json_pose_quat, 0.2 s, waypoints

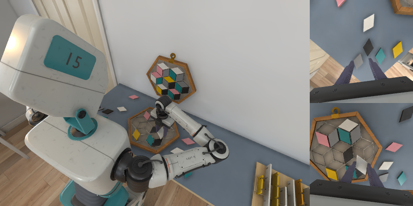R 370 -183 82, 0 0 -100, -20 -98 0, 43. L 390 336 69, 0 -1 -100, -68 -73 1, 58. Base. Camera -75 -358 834, 62 31 -72, 45 -89 0
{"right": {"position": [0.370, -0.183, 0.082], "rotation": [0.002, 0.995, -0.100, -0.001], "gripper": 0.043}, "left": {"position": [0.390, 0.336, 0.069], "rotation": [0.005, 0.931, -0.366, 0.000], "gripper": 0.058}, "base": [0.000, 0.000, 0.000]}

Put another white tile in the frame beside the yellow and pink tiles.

{"right": {"position": [0.377, -0.131, 0.082], "rotation": [0.002, 0.998, -0.070, -0.001], "gripper": 0.033}, "left": {"position": [0.394, 0.355, 0.052], "rotation": [0.001, 0.947, -0.321, 0.001]}}
